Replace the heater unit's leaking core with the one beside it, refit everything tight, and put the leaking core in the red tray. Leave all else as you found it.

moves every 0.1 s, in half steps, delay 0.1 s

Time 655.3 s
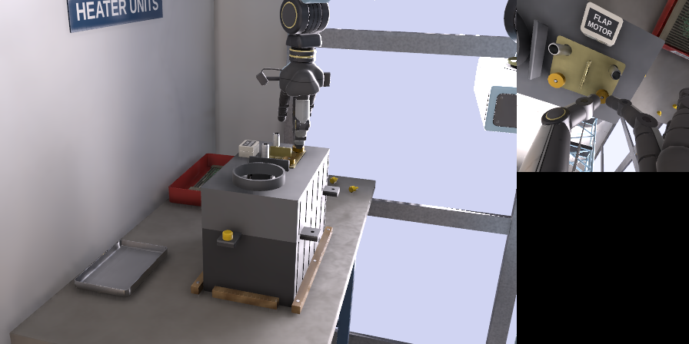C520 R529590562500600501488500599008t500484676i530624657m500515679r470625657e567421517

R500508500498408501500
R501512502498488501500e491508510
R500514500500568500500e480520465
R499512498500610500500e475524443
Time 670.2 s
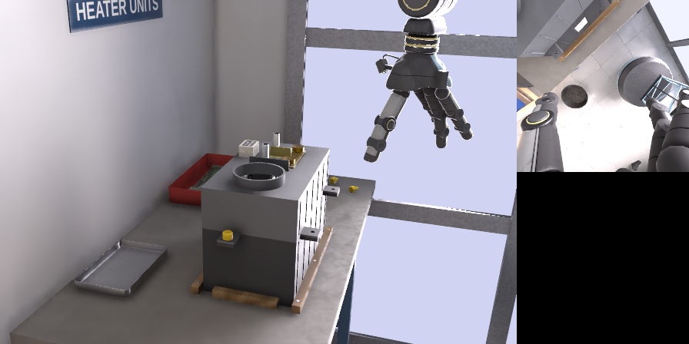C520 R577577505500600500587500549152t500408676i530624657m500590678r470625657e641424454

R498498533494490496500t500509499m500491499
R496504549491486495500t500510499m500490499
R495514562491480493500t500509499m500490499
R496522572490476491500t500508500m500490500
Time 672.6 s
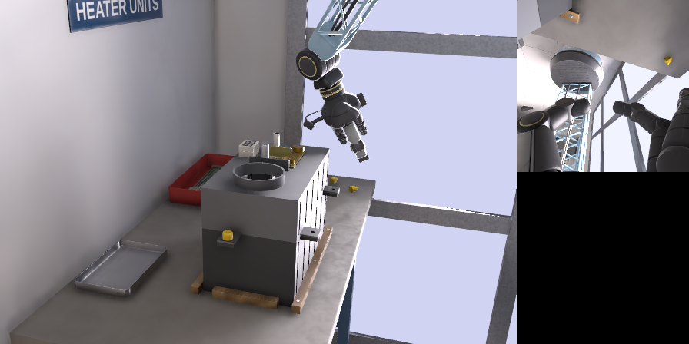C520 R573612593547588500502499600036t500466660i530624657m500526660r470625657e582472516

R495536579503472497500t500502497i500501499m500502500e486546536
R495536579501472497500r500501499e487546537
R495538579501472497500t500502499
R495536579502472499500t500504500
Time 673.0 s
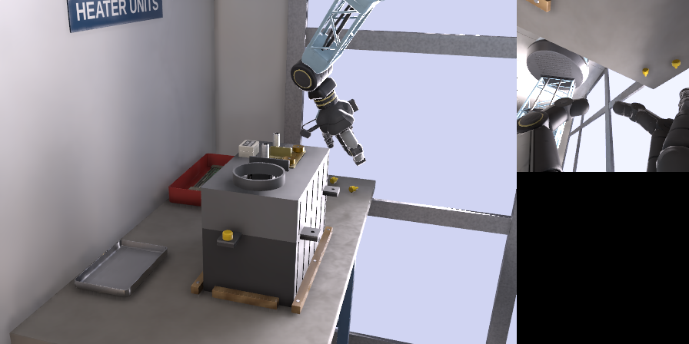C520 R572620609548587510482499598037t500466658i530625657m500526660r470621660e579482523

R495536579502472499500t500503500m500499500
R495536579503474501500t500504499i500497503m500496499r500501499
R495538579503472501500t500501499i500500501m500500501r500502498
R495538579503472501500t500502499i500499501m500498499r500501499
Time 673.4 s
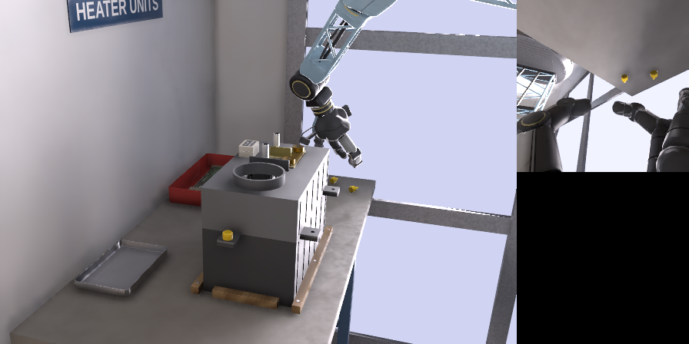C520 R571628626546587519464499593032t500470658i530624658m500525659r470622660e577490532

R497538579503472501500t500501501i500501499m500502501r500504496
R494538578503472501500t500501501
R496540577501472502500i500503497
R494540578501472502500r500505496
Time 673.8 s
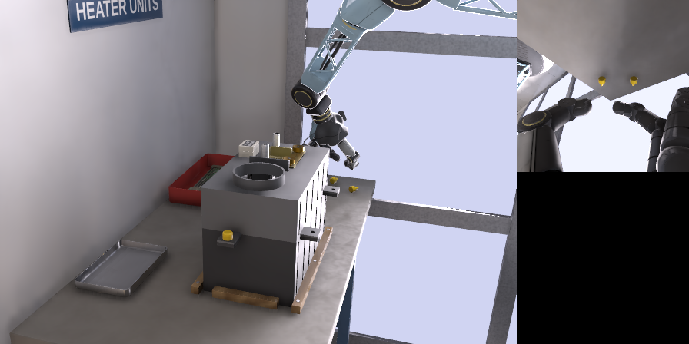C520 R570635642542586528447498584032t500471658i530622659m500526660r470621660e578498542

R496540577501474502500r500503497
R495542573501476502500r500503497
R495542564501478502500i500504496r500501499
R498538555503480501500
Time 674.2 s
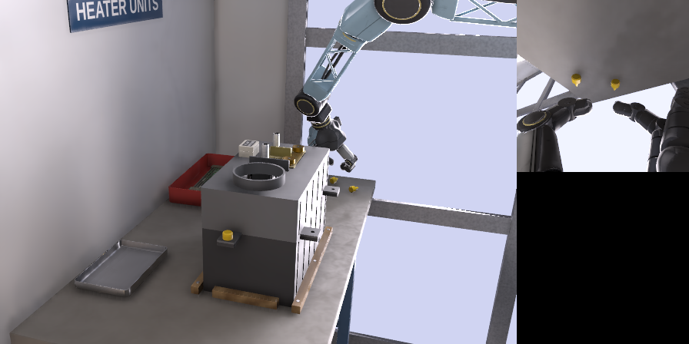C520 R569644657536587535433498574032t500471658i530622659m500526660r470625657e579506553

R497532542503484501500
R498526527501490502500
R499518513501494502500
hold
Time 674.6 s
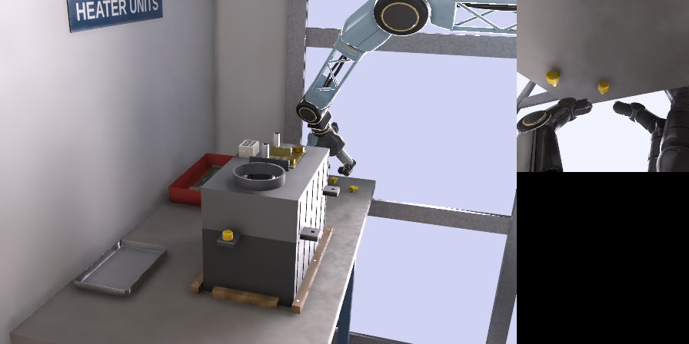C520 R569650665532586538426498567032t500471658i530622659m500526660r470625657e581512559

hold
hold
hold
R501508502500502500500
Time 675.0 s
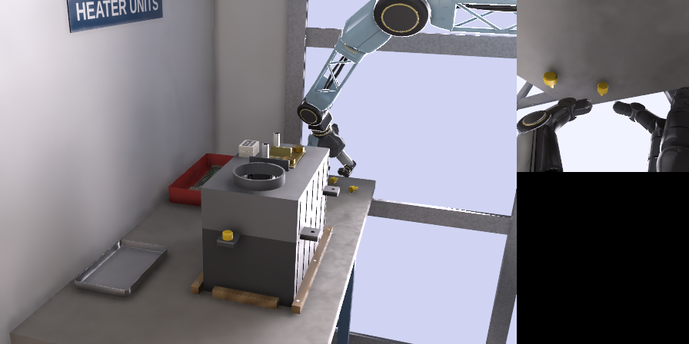C520 R569651665532586539425497567032t500471658i530622659m500526660r470625657e581513559

R501518502500506500500
R501532502500508500500
R499540503501506502500
R500538500
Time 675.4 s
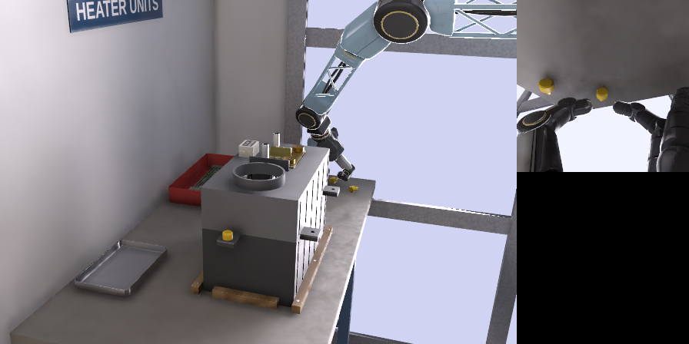C520 R569655666533586538428497569032t500471658i530622659m500526660r470625657e582516561

R500526500
R502512499i500502498
R500508500i500502498
R500506500497500497500i500502498
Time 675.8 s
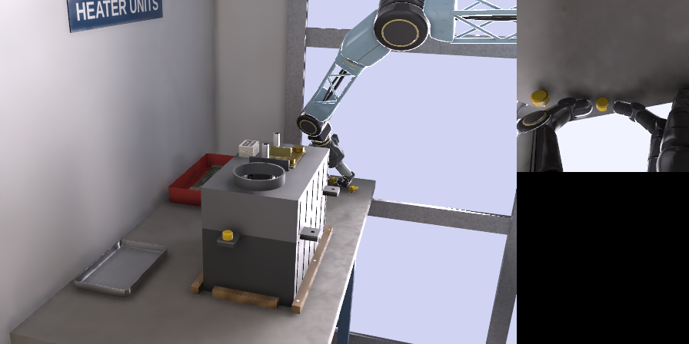C520 R569659666532587539429495570032t500471658i530623658m500526660r470625657e582521561

hold
Ri500502497
Rt500504500i500501498m500496500
Rt500505500i500501499m500495500
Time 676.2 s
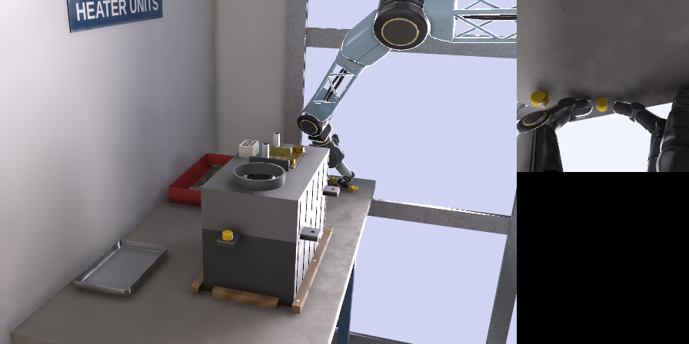C520 R569659666531587539429494570032t500471658i530623658m500526660r470625657e582520561

Rt500505500m500495500
Rt500504500m500495500
Rm500495500
Rt500503500m500495500
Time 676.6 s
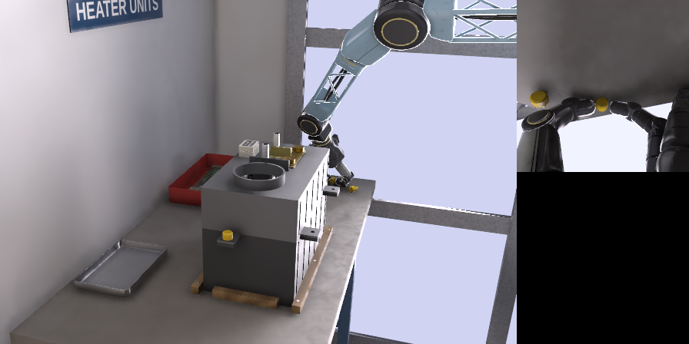C520 R569659666531587539429494570020t500476658i530623658m500520660r470625657e582520561

Rt500504500m500495500
Rt500499499m500499499
Rt500501498m500496498r500498502
Rt500503497i500497503m500493496r500493506
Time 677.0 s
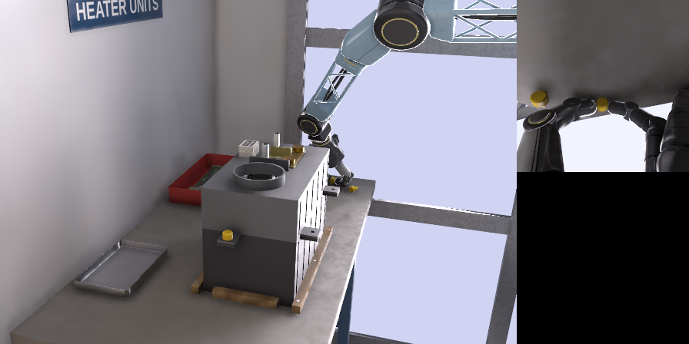C520 R569659666531587539429494570017t500478658i530623658m500517660r470625657e582520561

Rt500505497i500492506m500491495
Ri500489508m500492496r500492506
R502502499t500506498i500492506m500491496r500492506
R502498499r500492506e500510500
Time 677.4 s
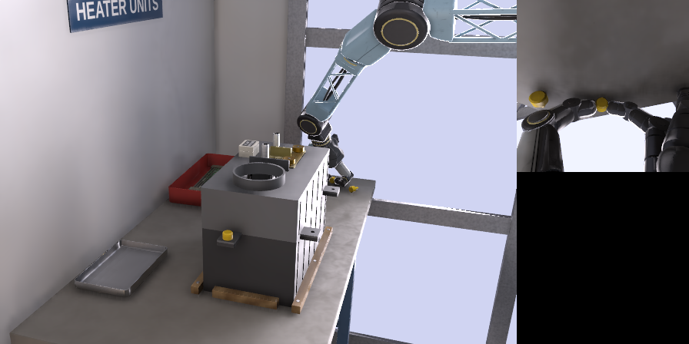C520 R569659666531587539429494570014t500478657i530622659m500515659r470617664e582520561

R504492499i500492506r500492505
R503482497r500492505
R502474499i500492506r500492505
R500468500i500492506r500492505
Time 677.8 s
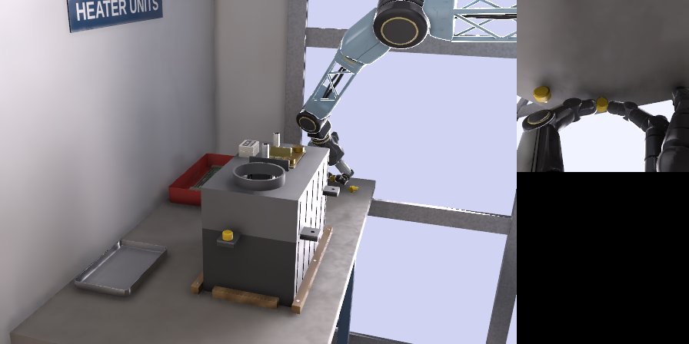C520 R569657666532587538429496570014t500479657i530616664m500516660r470607670e582519561

R500472500t500504499i500492505m500494498r500492504
Rt500502499i500492505m500496498r500496502
Ri500492505m500496498
Ri500493504r500501499
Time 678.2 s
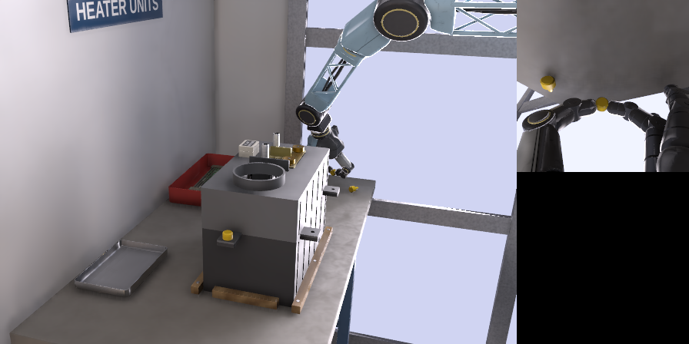C520 R569652666533587537429497570014t500479658i530607670m500516660r470599675e582515560

Rr500502499
R500496500
R500484500i500501500r500503499
R501468497500502500500
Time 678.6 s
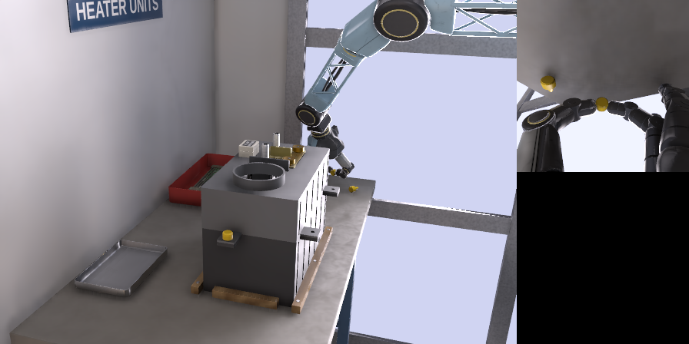C520 R569652666533587537429497570014t500478658i530601673m500516660r470601673e582515560

R501444480500508500500
R502426456500516500500
R500422429500526500500i500499500m500495497r500501499
R505432410500534500500t500503499i500497501m500494497r500499500
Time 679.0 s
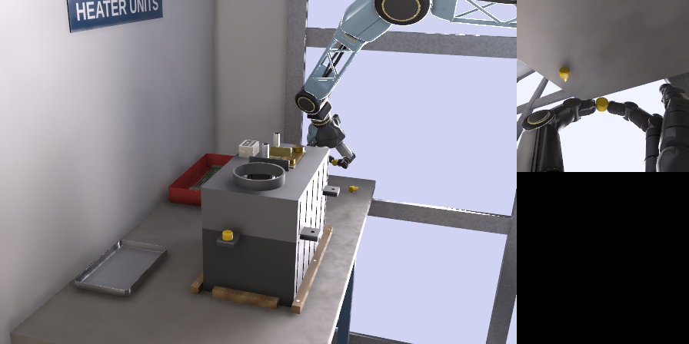C520 R569640660535587535434496575014t500478658i530603673m500516660r470603673e581507556

R504446397500538500500t500504499i500496502m500493497r500498501
R504452391499540498500t500505498i500495502m500492496r500495502
R505458388499542498500i500495502m500491496r500495502
R504462386499542498500t500506497m500490495r500495502e493472434
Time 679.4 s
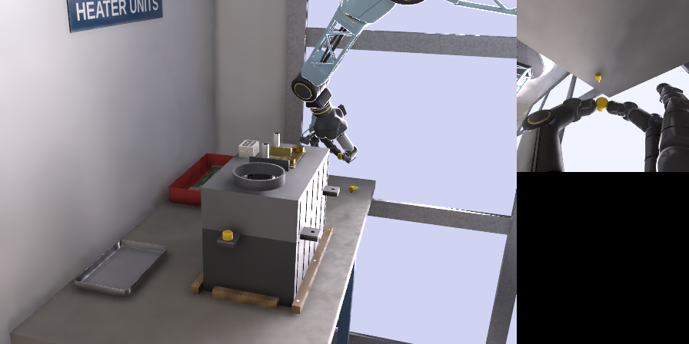C520 R570629639542587525455496589014t500479658i530598675m500516660r470599674e578495543

R504466386499542498500i500498501e496474435
R504468385500542500500r500498501e499468438
R504468386499540503500e504458445
R502468385498538505500e508452445
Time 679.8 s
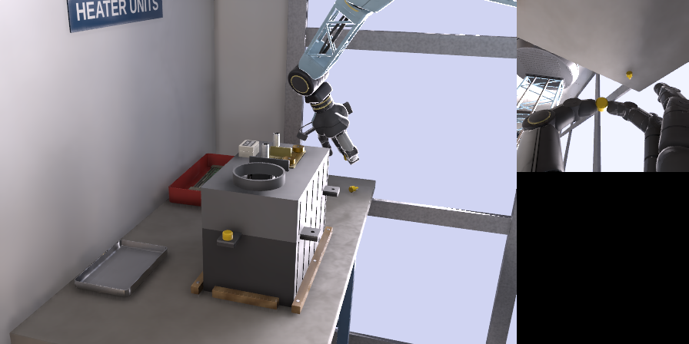C520 R571623616547587513482495598013t500479658i530595676m500515660r470596676e578488529

R497468385497536508500e513446445
R495468384498534512500
R493468384500530517500
R491468385499528520500
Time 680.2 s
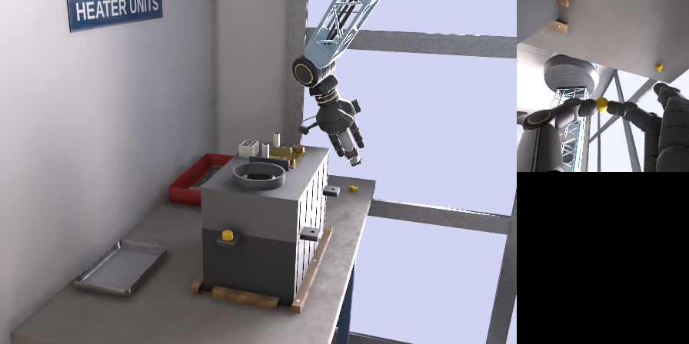C520 R570616593543590502506495600013t500479658i530595676m500515660r470595676e580477517

R487466385501524523500t500505498m500492496r500499500
R486466387504522526500t500506498m500491496
R483468386506518532500m500490495e554414425
R481468387508514536500t500504499m500493497
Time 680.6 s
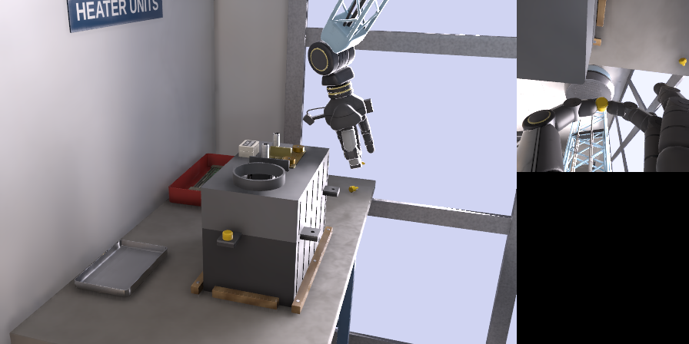C520 R567610570527596499523495597013t500479658i530595676m500515660r470594676e588460504

R475466387508512538500t500503499i500501500m500495498r500502500
R471466389512510541500i500504498r500504498
R471468395512506542500i500505498r500505498
R474472401512502542500i500505498r500505498
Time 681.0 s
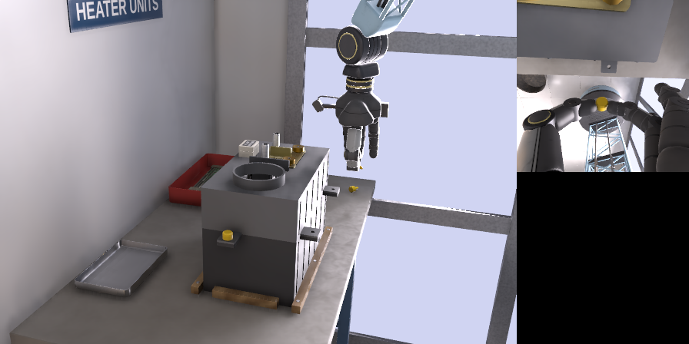C520 R561603548501600505532495595014t500479658i530597675m500516660r470597675e601443491

R480478428509502533500i500502499m500493496r500502499
R488488459506500519500t500504498i500498501r500498501
R493494481503500512500i500496502r500496502
R495496487501500508500t500503499i500498501m500495498r500498501
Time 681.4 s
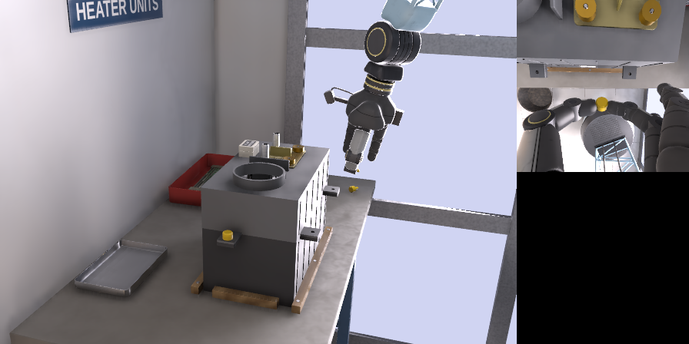C520 R557599536481597512534495594014t500479658i530599674m500516660r470599674e612430491

R495496487501500508500i500500499r500501500
R492498486500500506500i500503499r500503498
R494500485500500506500i500504498m500495497r500503498
R497496486502500506500r500503498
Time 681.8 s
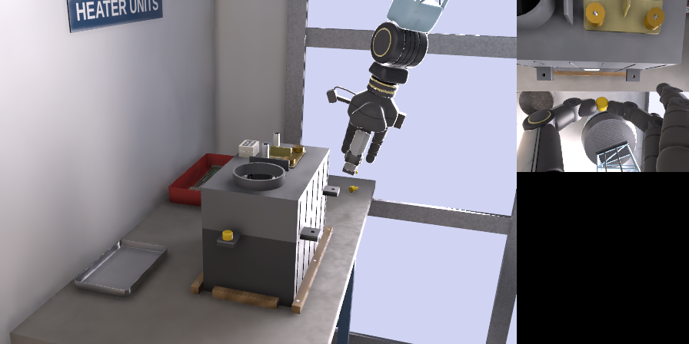C520 R556599533477596513534495594014t500478658i530600674m500516660r470599674e613427497

R502500488502500506500e503486563
R500504485502500506500e499490584
R496500489500500506500e501490601
R491490488501500508500e507492590
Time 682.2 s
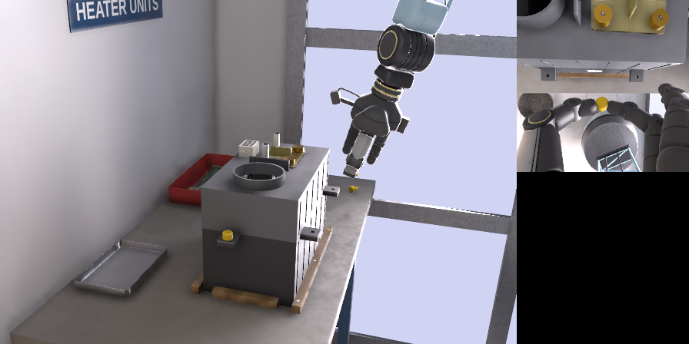C520 R556599530473595516534495594014t500478658i530601673m500516660r470601673e614425509

R492488484501500508500t500504498i500499500m500494497r500499501e507494566
R493492483501500508500t500503498i500498501m500495497r500498501
R494496485501500508500i500500501r500499501
R494498479503500512500i500501500
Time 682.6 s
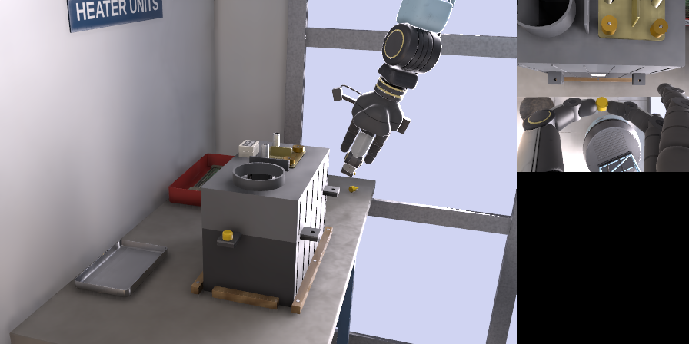C520 R554597527468593517535495594014t500478658i530600673m500516660r470600673e615424522

R485496452507500523500t500503499m500495498r500501499
R477496425511500534500i500501499r500501499e473526491
R471504410514500542500i500499500m500494497r500500499
R470518402513500544500t500504498i500497501m500493496r500497501
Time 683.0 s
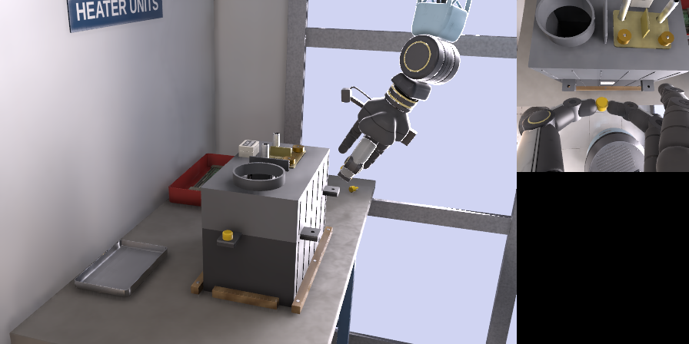C520 R551596517453585522536495593014t500478658i530601673m500516660r470601673e612426525

R474538412512500542500t500505498i500496502m500491496r500496502
R482562432511500534500t500506497i500496502r500496503
R487574451508498525500m500490495r500497502
R494566474506500515500i500497501r500497502
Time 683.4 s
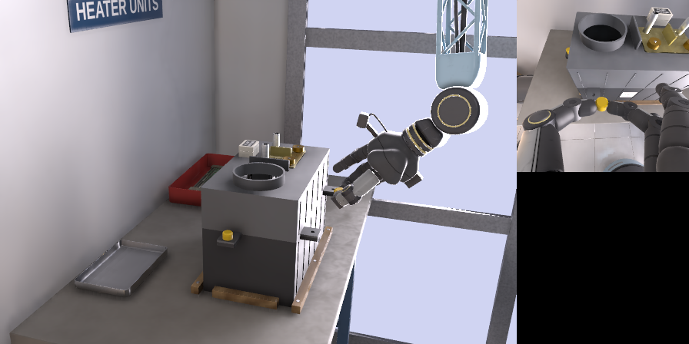C520 R545604502433568529537496593014t500479658i530597675m500515660r470597675e598443514

R499546492t500507497
R502524499501500502500t500506498m500491496
Rt500504499m500494498
Rt500503499i500503499m500495498r500503499
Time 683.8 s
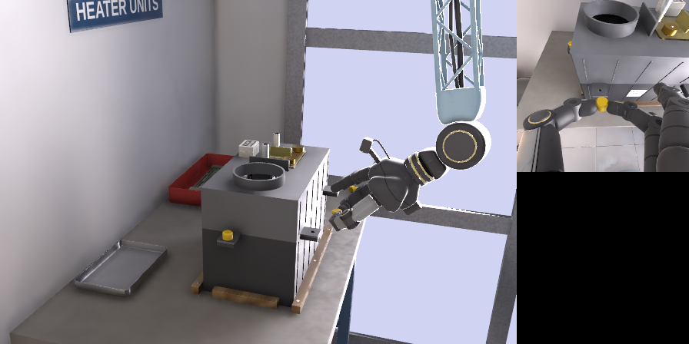C520 R544612500430565530537497593013t500479658i530595676m500515660r470595676e590456509

Ri500505498r500505497
Ri500506498r500505497
R494500502501500504500i500504498r500504498
R484500504503500507500
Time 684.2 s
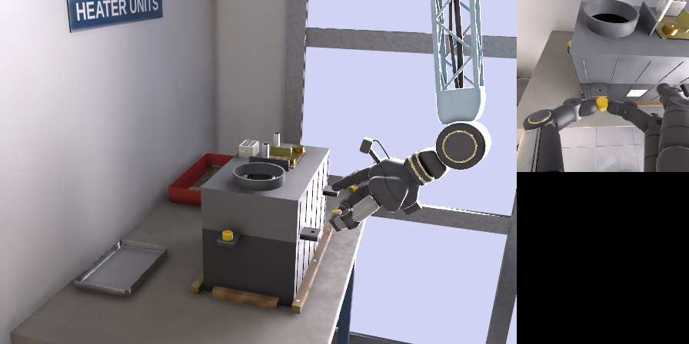C520 R544612500430565530537497593014t500479659i530600674m500516660r470600674e590456509

R471502507505500513500
R458504512506500521500i500502499r500501499
R456508513507500523500
R463514510506500519500i500501500m500494497
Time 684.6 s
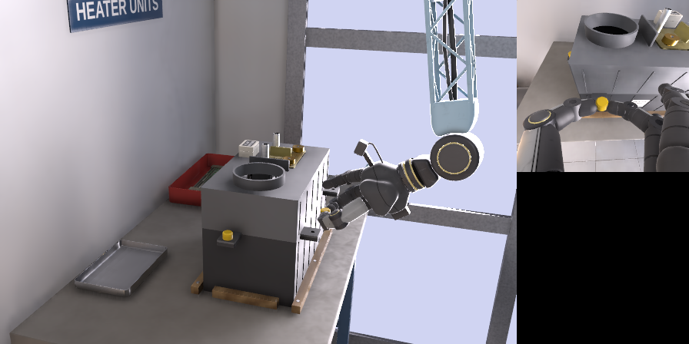C520 R537612502423556532537497593014t500479659i530602673m500516660r470602673e587460507

R476518505504500511500t500504498i500497501m500493497r500498501
R491522504502500506500i500497501m500494497
R498524501t500503498m500495497
R500526500t500504498i500498501m500494497
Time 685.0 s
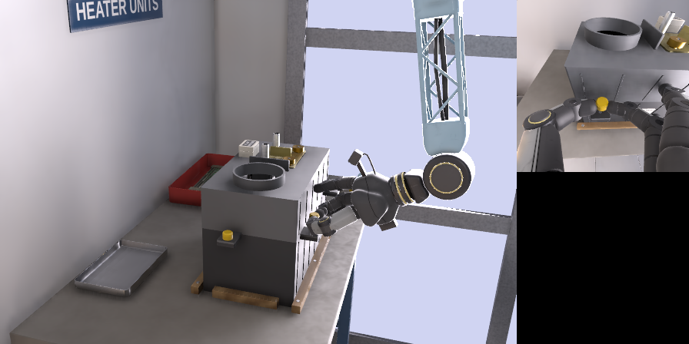C520 R533616503420549534538497593014t500479658i530601673m500516660r470601673e584469505

R500522500i500497502m500493496r500497501
R500518500t500505498i500496502m500492496r500496502
R500512500i500495503r500496502
hold
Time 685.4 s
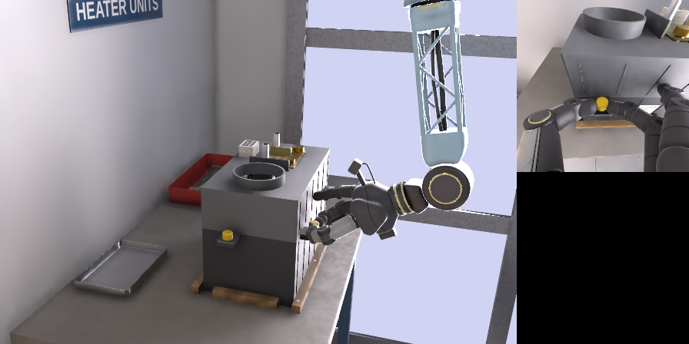C520 R533620503420549534538497593014t500479658i530600674m500516660r470597675e582473505

Rt500505498i500495502m500491496r500498501
Rt500506497i500495502m500490495
hold
Rt500504498i500497502m500493496
Rt500501500i500499500m500498499
Rt500499500i500501500m500501500
